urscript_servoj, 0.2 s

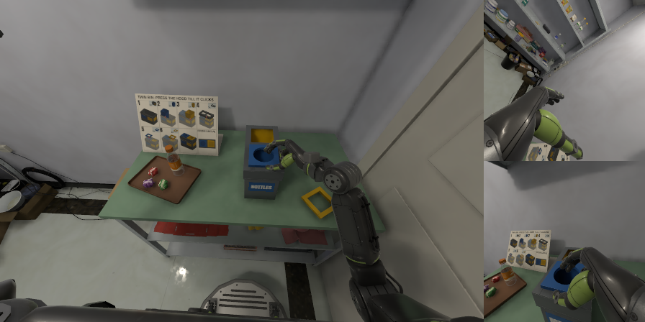R joints 16 16 -11 123 40 -65 38, 488 -65 244, 20 73 -65, 96 -2 28, 46, tips 15 16 124, 24 77 125, 6 78 125, -10 41 65, -22 39 59. L joints 44 68 7 131 20 -108 141, 416 500 572, 98 17 -3, 17 -96 23, 96, tips 15 12 123, 21 -106 124, 4 -106 125, -13 -107 122, -28 -104 102. Torso joints 454. Base. Head 3 47. Camera 102 6 643, 68 3 -73, 5 -100 0
servoj([0.2738, 0.2854, -0.1887, 2.1488, 0.6915, -1.1278, 0.6697]) # right
rq_move(132) # right
set_thumb([0.015, 0.016, 0.124]) # right
set_index([0.024, 0.077, 0.125]) # right
set_middle([0.006, 0.078, 0.125]) # right
set_ring([-0.010, 0.041, 0.065]) # right
set_little([-0.022, 0.039, 0.059]) # right
servoj([0.7604, 1.1953, 0.1138, 2.2798, 0.3515, -1.8849, 2.4636]) # left
rq_move(0) # left
set_thumb([0.015, 0.012, 0.123]) # left
set_index([0.021, -0.106, 0.124]) # left
set_middle([0.004, -0.106, 0.125]) # left
set_ring([-0.013, -0.107, 0.122]) # left
set_little([-0.028, -0.104, 0.102]) # left
set_torso([0.454])
set_base([0.000, 0.000, 0.0000])
set_head([0.0514, 0.8203])

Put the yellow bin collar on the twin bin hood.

servoj([0.2506, 0.2884, -0.1505, 2.2568, 0.5534, -1.2637, 0.8129]) # right
rq_move(133) # right
set_thumb([0.015, 0.015, 0.124]) # right
set_index([0.023, 0.077, 0.126]) # right
servoj([0.7605, 1.1955, 0.1145, 2.2808, 0.3522, -1.8859, 2.4636]) # left
set_base([0.000, 0.000, 0.0001])
